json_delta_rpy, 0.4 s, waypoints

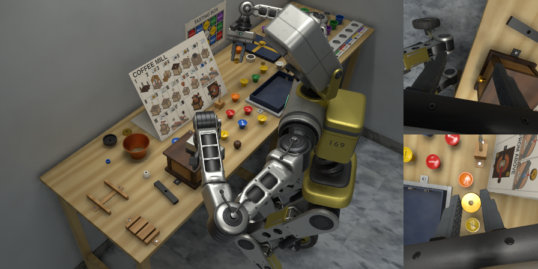R 380 -372 185, 0 46 -89, 100 0 0, 26. L 301 260 183, 0 0 -100, 97 -26 0, 63. Base. Camera 34 1029 1140, 24 -67 -70, -94 -34 0

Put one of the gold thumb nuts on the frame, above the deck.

{"right": {"position": {"x": 1.2, "y": 1.2, "z": -0.5}, "rotation": {"roll": -0.1, "pitch": 0.0, "yaw": 0.0}, "grip": 0.00}, "left": {"position": {"x": -0.7, "y": -0.1, "z": -0.2}}, "base": {"forward": -8.3, "left": -0.1, "turn_left": 8.9}}
